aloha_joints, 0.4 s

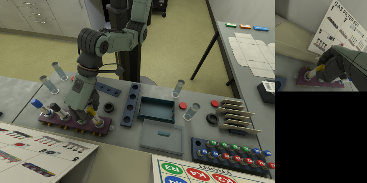R joints 71 24 95 -5 -82 6, 293 -605 165, 0 0 -100, 20 -98 0, 18, tips 20 37 148, 31 72 149, 8 77 150, -13 52 67. Torso joints 755. Base. Camera 572 -648 622, -38 43 -82, 73 68 2
[1.236, 0.419, 1.656, -0.080, -1.436, 0.112, 0.16, 0.020, 0.037, 0.148, 0.031, 0.072, 0.149, 0.008, 0.077, 0.150, -0.013, 0.052, 0.067, 0.755, 0.000, 0.000, 0.000]

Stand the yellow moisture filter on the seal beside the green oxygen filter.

[1.214, 0.394, 1.640, -0.117, -1.390, 0.123, 0.03, 0.021, 0.056, 0.142, 0.030, 0.065, 0.147, 0.007, 0.066, 0.146, -0.013, 0.052, 0.067, 0.755, 0.000, 0.000, 0.000]
